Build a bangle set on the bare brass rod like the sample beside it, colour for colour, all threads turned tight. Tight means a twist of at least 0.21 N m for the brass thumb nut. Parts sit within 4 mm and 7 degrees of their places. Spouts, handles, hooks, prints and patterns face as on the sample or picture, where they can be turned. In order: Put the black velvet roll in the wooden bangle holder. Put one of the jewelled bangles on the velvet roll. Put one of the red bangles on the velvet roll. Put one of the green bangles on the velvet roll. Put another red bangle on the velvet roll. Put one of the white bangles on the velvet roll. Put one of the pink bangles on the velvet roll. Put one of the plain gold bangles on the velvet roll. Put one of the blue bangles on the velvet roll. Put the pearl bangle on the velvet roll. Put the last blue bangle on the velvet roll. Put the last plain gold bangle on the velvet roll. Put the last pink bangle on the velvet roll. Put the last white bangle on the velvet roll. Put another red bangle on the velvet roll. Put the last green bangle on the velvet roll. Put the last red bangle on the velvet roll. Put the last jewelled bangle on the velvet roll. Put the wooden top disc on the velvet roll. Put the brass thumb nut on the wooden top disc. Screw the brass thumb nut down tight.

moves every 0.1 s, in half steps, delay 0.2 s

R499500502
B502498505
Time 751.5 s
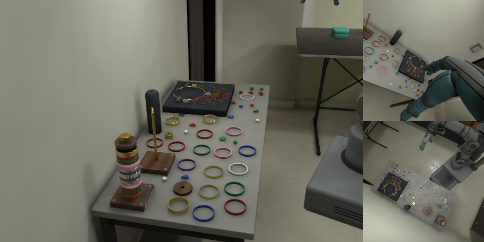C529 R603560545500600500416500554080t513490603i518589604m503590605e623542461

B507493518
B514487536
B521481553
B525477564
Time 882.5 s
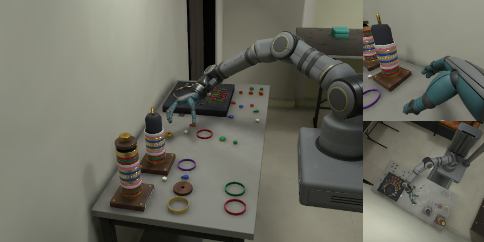C529 R501659545489567426401489505068t513499605i517579606m504580606e584593537

R581538558501512498500
R561528542500508500500
R542518528
R521508514500502500500
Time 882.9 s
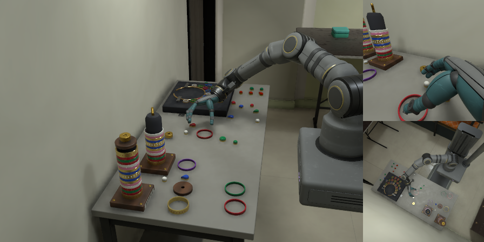C529 R516666556484567427401490512068t513499605i517579606m504580606e592595540

hold
hold
hold
hold
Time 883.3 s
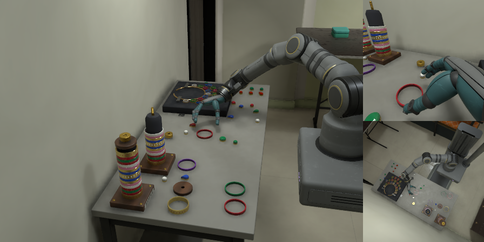C529 R518667558483567428401490513068t513499605i517579606m504580606e594596541

hold
R498500499
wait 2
R496510484
R493518473
R491528464
R491532466
R493532473
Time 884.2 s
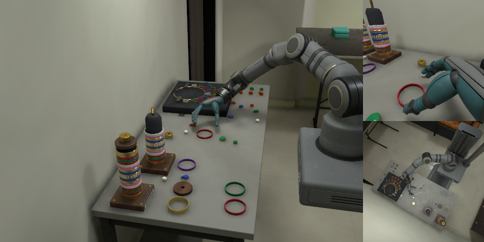C529 R517669555483567428401490513068t513499605i517579606m504580606e594596541

R496524484m500498500
R498514493t500506500i500494500m500496500
R499508498t500509500i500491500m500496500
Rt499509499m500495499
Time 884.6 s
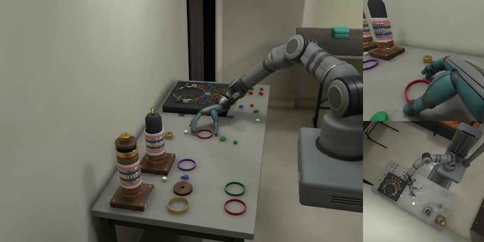C529 R516674551483567427401490513067t513499605i517579606m504579606e593598541

Rt498502499i500498499m500495499
R500502500t498502500i500499500m500495500
Rt498501500i500501500m500500501
Rt498506500i500498500m500499500
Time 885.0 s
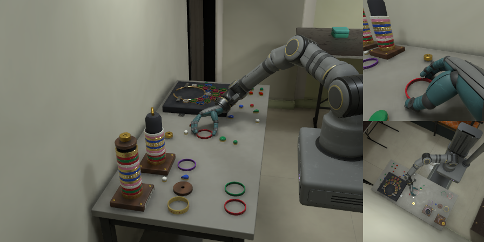C529 R516674551483567428401490513055t515505604i517571605m504575605e593598541

Rt498506500i500497500
R500498500t498506500m499498500
R498494499t498506500i500497500m499496500
R499482498
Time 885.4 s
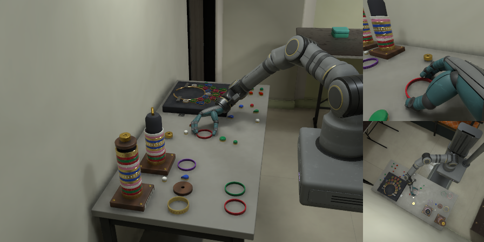C529 R517674551483567428401490513052t515507605i517569606m504576605e593598541

R495464495
R487430486500498500500t500505500i500498500m500494500
R476402475
R465384461500496500500
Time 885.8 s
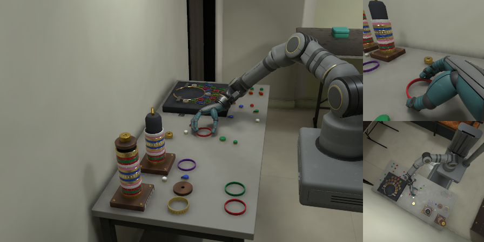C529 R516669550483567428401490513050t513508605i517567606m503576605e594593540

R458380451500496500500
R449384444
R442388438500496500500
R438396431
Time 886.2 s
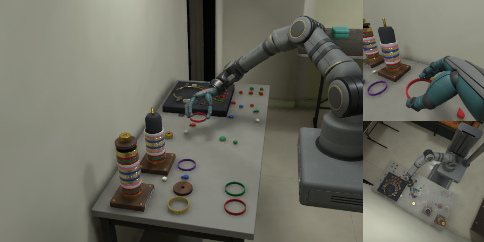C529 R509648542485567428401490511049t513508605i517566606m503575606e593579535

R435400428498496499500
R432406423
R431410421498496499500
R426420415
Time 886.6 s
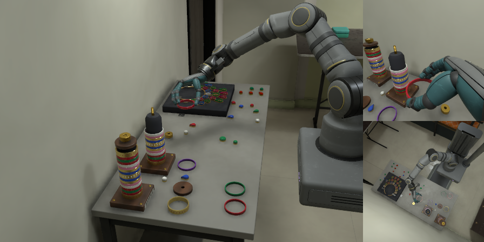C529 R498631530487567427401490509049t513508605i517566606m503575606e590569527

R420432413499496502500
R420454413
R423476418
R440500433500498500500
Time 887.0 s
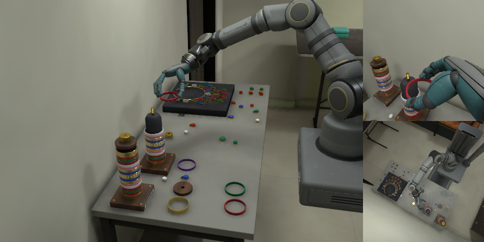C529 R485618515488567427401490507049t513508605i517566606m503575606e584565520

R457512453
R478514475
hold
R498502499
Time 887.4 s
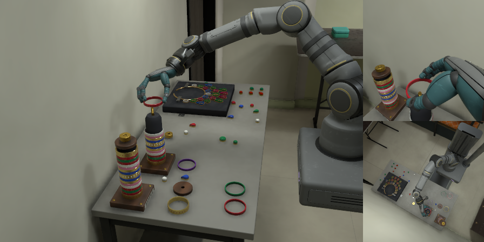C529 R476619505489567426401490506049t513508605i517566606m503575606e578567518

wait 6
R502500501
hold
Rt501506499
hold
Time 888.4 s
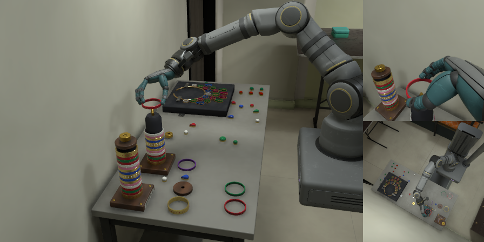C529 R476619505489567427401490506049t513508605i517566606m503575606e578567518

hold
R500512500t500503500i500501499m501496499
R500528500t499502500
R500548500i500502500
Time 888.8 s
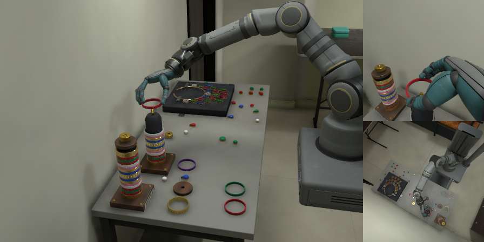C529 R476620505489567427401490506049t515508604i517565605m503575606e578567518

R500562500t499502500i500502500m500497500
R500566500t499503500m500496500
R500566500t499506500i500499500
R499556502t500507500i500498500
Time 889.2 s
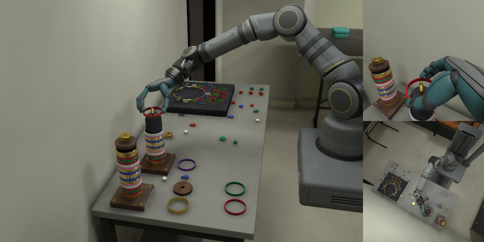C529 R476630504489567426401490506051t514507604i517568605m503575605e576571521

R499546502m500495500
R501534502i500496500
R501522502t500504500i500497500m500496500
R502512501t500501500i500499500m500498500
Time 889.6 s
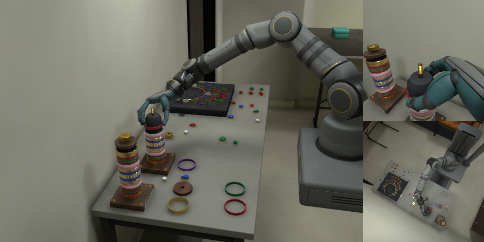C529 R476638505489567426401490506051t514508604i518568605m503575605e575576523

R502508501t500499500i500501500m500501500
Rt500498500i500502500
Rt500498500i499502500m500502500
Rt500497500i499502500m500503500
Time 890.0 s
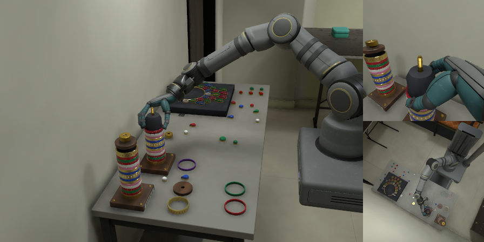C529 R476640505489567426401490506054t514507604i518570605m503577605e575577524

Rt500494500i499507500m500506500
Rt499493500i500509500
Ri500507500m500502500
R499498502m500498500
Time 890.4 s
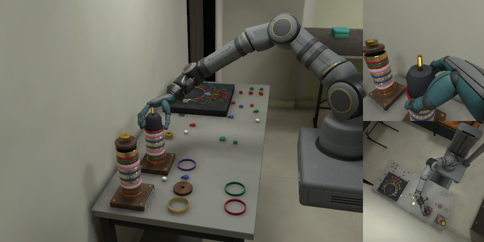C529 R476640505489567427401490506064t514502605i518576605m503582606e575577524

R500498516500496500500
R503500534500490500500
R511502565500480500500
R525510588500470500500
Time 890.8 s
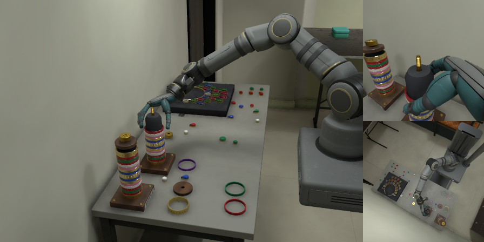C529 R476640507490567426401490504068t513499604i518580605m503580606e574578524

R549520584500466500500
R573532560500464500500
R591540517500464500500
R598542477500462500500
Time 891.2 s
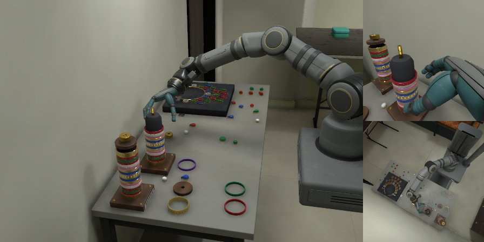C529 R484643521504567426402490485068t513499604i518580605m503580606e572588527

R597544444500460500500
R592542424500460500500
R583542411500460500500
R578540405501460498500
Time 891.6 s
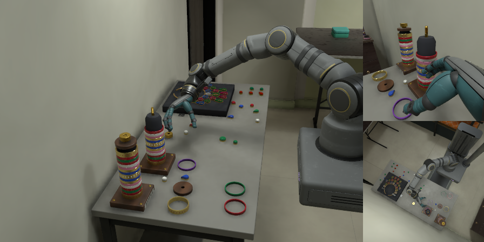C529 R501651514521567429408489463068t513499604i518580605m503580606e576586530

R573538400501458498500
R572538399501458498500
R568540396500460500500
R563540399500462500500
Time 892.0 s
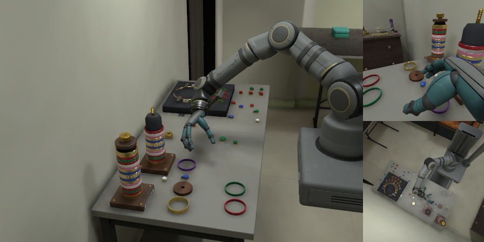C529 R515658497538567436419490442068t513499604i518580605m503580606e576583529

R557536406500464500500
R547532420500468500500
R535524441500478500500
R523516463500486500500
